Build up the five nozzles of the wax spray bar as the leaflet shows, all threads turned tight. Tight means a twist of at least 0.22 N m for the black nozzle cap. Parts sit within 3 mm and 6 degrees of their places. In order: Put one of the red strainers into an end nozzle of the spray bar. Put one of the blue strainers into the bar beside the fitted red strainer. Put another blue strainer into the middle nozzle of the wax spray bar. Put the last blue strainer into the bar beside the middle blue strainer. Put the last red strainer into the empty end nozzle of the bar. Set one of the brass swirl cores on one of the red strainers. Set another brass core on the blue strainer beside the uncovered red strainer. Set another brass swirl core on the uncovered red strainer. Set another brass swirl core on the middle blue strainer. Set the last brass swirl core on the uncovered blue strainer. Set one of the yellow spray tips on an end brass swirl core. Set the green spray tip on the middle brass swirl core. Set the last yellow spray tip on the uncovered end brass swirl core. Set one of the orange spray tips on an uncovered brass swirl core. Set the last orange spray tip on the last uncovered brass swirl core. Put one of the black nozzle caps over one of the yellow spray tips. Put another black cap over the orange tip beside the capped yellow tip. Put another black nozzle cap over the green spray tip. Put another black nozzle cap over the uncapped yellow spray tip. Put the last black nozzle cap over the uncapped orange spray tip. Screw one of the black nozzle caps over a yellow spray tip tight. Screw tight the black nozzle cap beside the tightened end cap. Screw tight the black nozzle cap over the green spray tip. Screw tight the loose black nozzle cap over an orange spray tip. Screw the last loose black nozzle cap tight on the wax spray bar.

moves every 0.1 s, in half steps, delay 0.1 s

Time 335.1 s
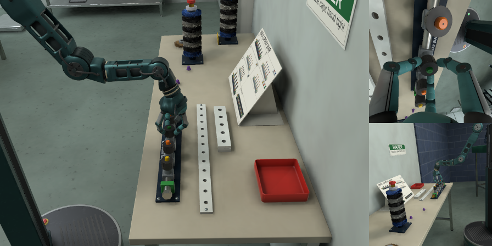C535 R476696514480598508411478539036t500469653i520512653m478513653e407629518

R500500498500614500500i490494495m511494495
R500498498500618500500t500509496i489493494m513493494
R499498496498618500500t500511496i487493494m514492493
R499498496498618500500t500512496i486492493m516491492
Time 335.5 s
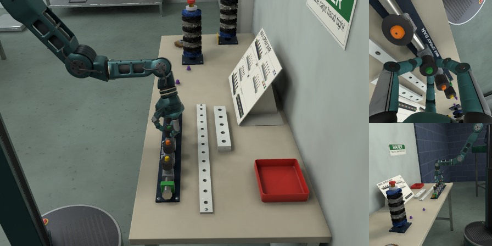C535 R476696515492598520462478590033t500471652i518511652m479512653e409628519

R497498496500618500500
R497498496500618502500t500511496
R497498496500618502500
R495498497500620502500
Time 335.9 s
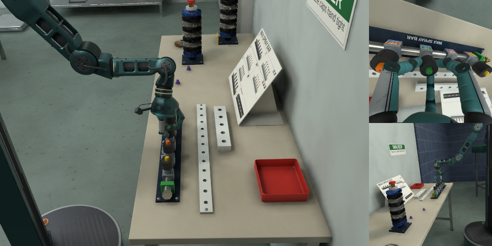C535 R477696515509598519541478589033t500471652i518511652m479512652e414625519

R495498497502620502500
R495498497502618502500
R493498497502618502500
R493498497500620502500
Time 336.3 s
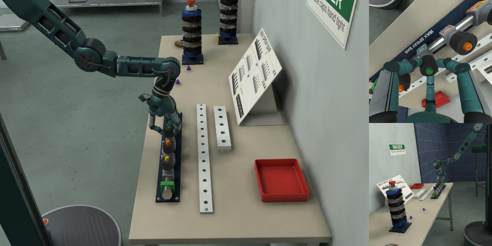C535 R478696515521598507593478529033t500471652i519511652m479512652e417622518

R494498499500620502500
R494498499502618500500
R494498499502618500500
R494498501502620500500
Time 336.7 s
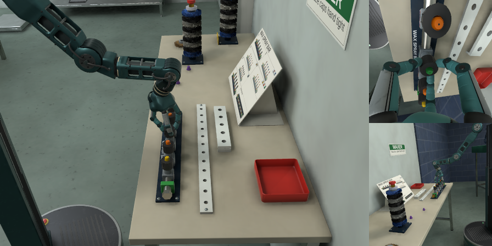C535 R478696514519598489584478451033t500471652i519511652m479512652e417622516

R494498501502620500500
R494498501502618500500
R494498503502618500500
R496498503502620498500
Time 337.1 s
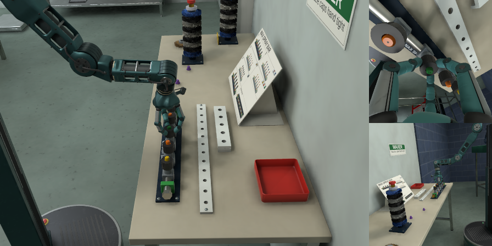C535 R478696514504598478520478405033t500471652i519511652m479512652e413625515

R496498503502620498500
R496498503500618498500
R498500502500618500500
R498500502500614498500t500512496m514492493
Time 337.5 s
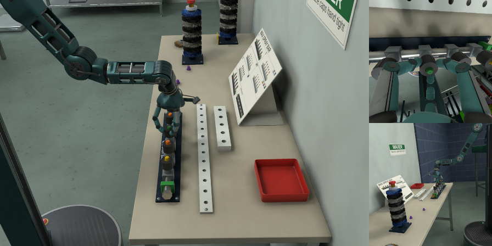C535 R477696513487598482442478421033t500471652i519511652m479512652e409628516

R500498502500600498500
R500498502500578498500
R500498502500544498500
R503498504500516498500
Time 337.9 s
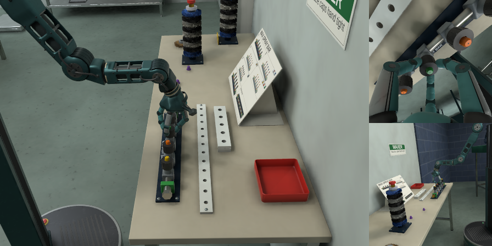C535 R477696514479598494405478477033t500471652i518511652m479512652e406629517

hold
hold
R502498502500504500500t500509497i489494495m511494495
R502498502500506500500t500503499i496498499m504498499
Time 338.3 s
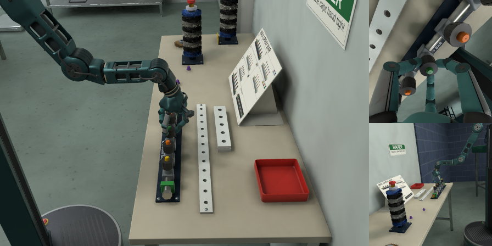C535 R476696514479598496404479484033t500471652i518511652m479512652e406630517

R503498504500506500500t500499500i501500500m499500500
R501498504500498500500t500499500i501501500
R500498502502478500500t500498500i501501500m499501500
R500500502500452500500t500498500i501501499m498501499
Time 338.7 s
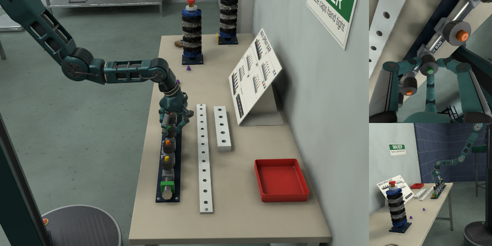C535 R477696514479598496403479487037t500469652i521512653m478513653e406630517

R500498502500420500500t500497500i501501499
R498496502500398500500t500499500m498501500
R498494500500386500500t500501500
R498496500500382500500t500503499
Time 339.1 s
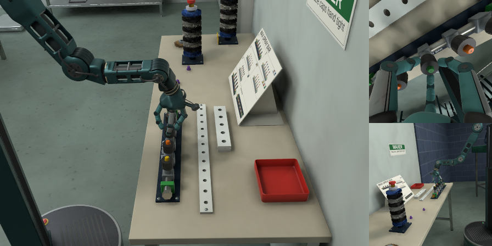C535 R477696514483598487422479442041t500467652i523513652m476514652e407629516

R500496500500380500500t500503500
R500498500500380502500
R498500500500380502500
R498502500500380502500
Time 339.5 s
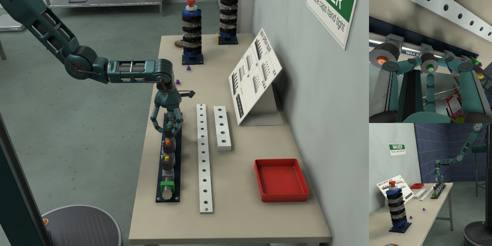C535 R477695514499598478491478403040t500470652i523513652m476514652e410627515

R498504500500380500500
R498504500502380500500i498499499
R498504500500380502500
R500502500500382502500i497498499
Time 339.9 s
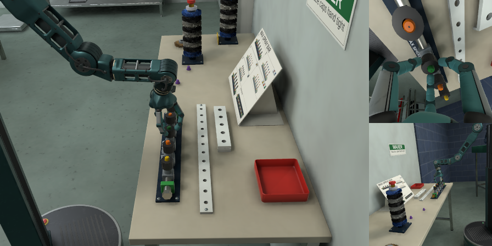C535 R477696514516598485567478429041t500470652i524514653m476514652e415624515

R500502500500382500500
R500500498500380500500i497498499
R498498498500380500500
R500496498500380500500i497498499
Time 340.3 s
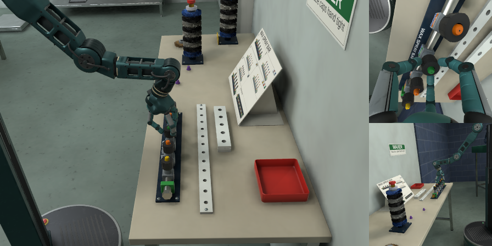C535 R477696514522598501598478503040t500470652i523513652m476514652e417622517

R500496498498380500500
R502494498498380500500i497498499
R500496500500380500500
R500498500500382500500
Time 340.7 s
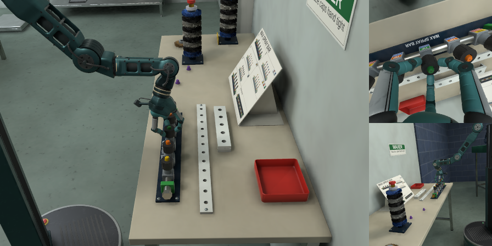C535 R477695514513598517563479575040t500470652i523513652m476514652e415623519

R502498500500380500500
R502500500500380498500
R502500500500380498500
R500504500500382500500
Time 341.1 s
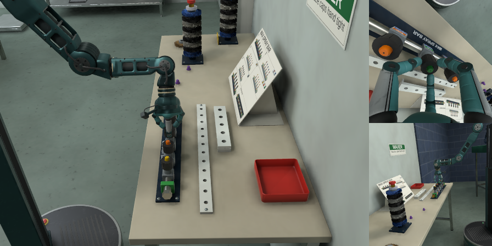C535 R477695514496598522485478596039t500470652i521512652m475514652e411626519

R502504500500380500500i499499500
R500506500500384498500
R502504502500400498500
R500502502500422498500i500500501
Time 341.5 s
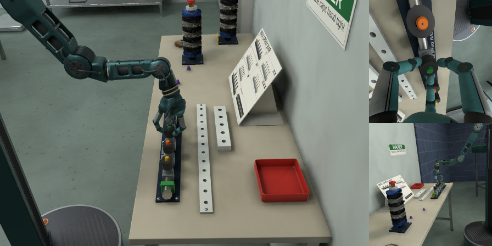C535 R477696514482598512419478554038t500470652i521512652m475514652e407629518

R500500500500456500500
R500500498500484500500
Ri500500499
hold
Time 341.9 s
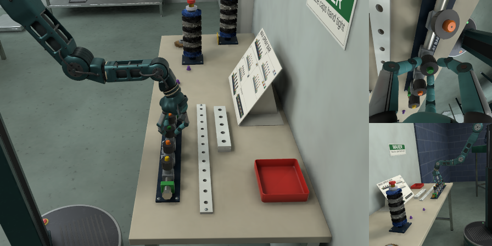C535 R477696514479598504405479521039t500470652i522513653m475514652e406629518

Rt500502500i497498500m502499500
R498502500500504500500t500505500i496498500m504498500
R498502502500506500500t500502500m504497500
R498502502500506500500i498499500m501499500
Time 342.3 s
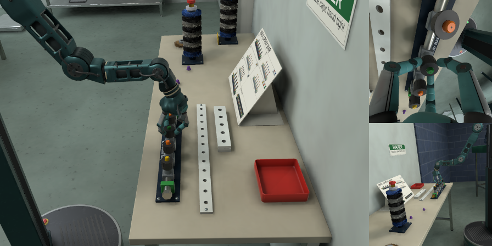C535 R477696514479598504405479523036t500471653i521512653m477513653e406629518

Rt500505498i492496497m506497497
Rt500510496i487492493m511494494
R500502500500504500500t500513495i484490491m515492493
R500502500500522500500
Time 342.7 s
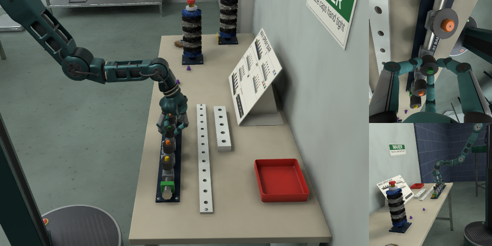C535 R477696514480598505405479525034t500471652i520511652m479512652e406630518

R500500500500548500500t500509497i490494495m509495496
R500500500500578502500i489493495m510494496
R498500500500602502500t500511496i487492494m512493495
R498500498500614500500i487492494
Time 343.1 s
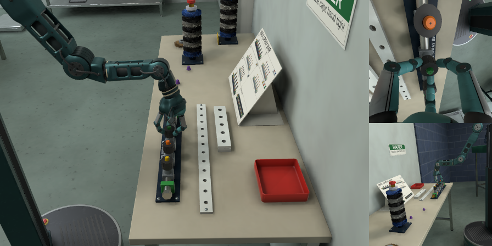C535 R477696514483598513423478560034t500472652i519511652m478513652e407629518

R498500498500616500500t500512496i486491493m513492494
R498500498500618500500i486491493m514492494
R498500498500618502500i486491493
R498500498500618502500t500510497i488492495m512493495
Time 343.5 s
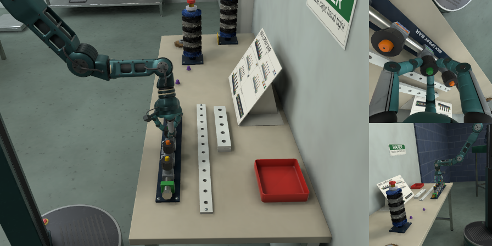C535 R477696514498598521491479597034t500472652i519511652m478513652e410627519

R498500498500618502500t500511496i487491493m514492494
R498500498500620500500t500512496i486491493m514491493
R496502499500618500500i485491492
R496500499502618502500m514491493
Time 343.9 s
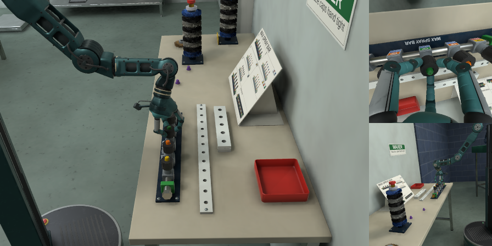C535 R477697515515598515566479572034t500472652i520511652m478513652e415624519

R496500499502618502500
R496500499502620502500
R496500499502620500500
R496500499502620500500
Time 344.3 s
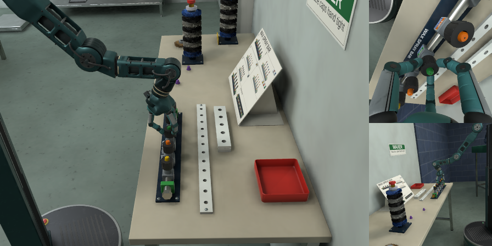C535 R477697515521598500598479499034t500473652i520511652m478513652e417622517

R496500499502618500500
R496502499502620500500
R496502499502620500500
R496500501502620500500
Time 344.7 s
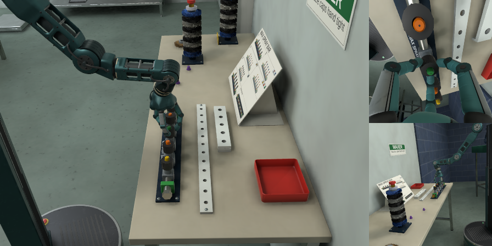C535 R477697514514598484565478427034t500472652i520512652m479512652e416622516

R496500501502620500500
R496502501500620498500
R496502501500620498500
R496500501500620498500
